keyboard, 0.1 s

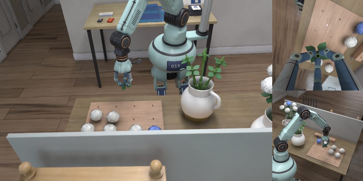R -105 727 974, -1 100 1, -17 0 -99, 9, tips 0 -12 146, 11 6 147, -11 7 146. Base. Camera 930, -4 63 78, 100 6 0

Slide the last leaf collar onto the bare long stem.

> d18 r15 s4 q2 x9
